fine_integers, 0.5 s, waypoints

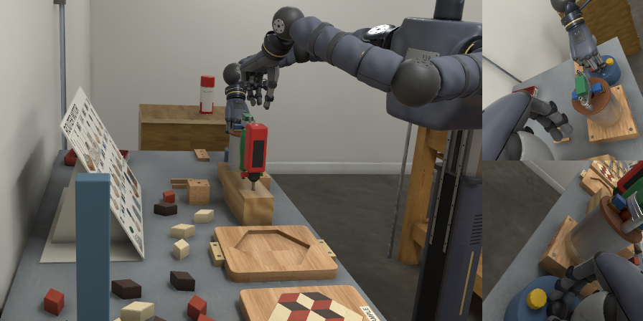R 462 -328 71, 0 0 -100, 22 98 0, 16, tips 15 29 124, 24 60 126, 7 62 125, -10 40 60, -21 40 55. L 541 -52 258, 0 0 -100, -15 99 0, 29, tips 15 -25 125, 24 -69 126, 6 -69 126, -10 -40 66, -21 -39 60. Base. Camera 1147 1190 509, -40 -87 -28, -92 39 7
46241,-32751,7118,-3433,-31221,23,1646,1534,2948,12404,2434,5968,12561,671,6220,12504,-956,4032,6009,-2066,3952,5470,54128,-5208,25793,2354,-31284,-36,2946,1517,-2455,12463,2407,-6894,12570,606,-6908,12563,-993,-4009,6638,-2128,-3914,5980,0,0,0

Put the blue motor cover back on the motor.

46406,-32281,11051,-3428,-31223,23,207,1618,3882,12151,2335,5502,12414,647,5723,12267,-959,4035,5783,-2089,4034,5203,54095,-5211,25782,2354,-31284,-36,2926,1492,-2569,12431,2413,-6913,12574,581,-6811,12495,-997,-4009,6644,-2140,-3865,5989,-24,0,3
